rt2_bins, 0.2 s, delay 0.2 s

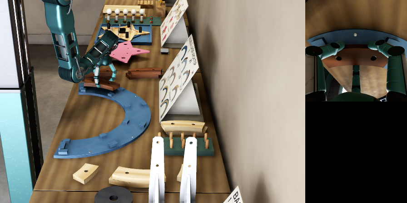R 209 308 901, 0 0 -100, 65 -76 0, 64, tips 0 -38 152, 33 19 152, -37 22 152. Base. Camera 383 -1664 1788, 3 89 -45, 100 -3 2

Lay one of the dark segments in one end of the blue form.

0 128 128 124 127 129 128 171 128 128 128 128 128 128 128 128 128 128 128 128
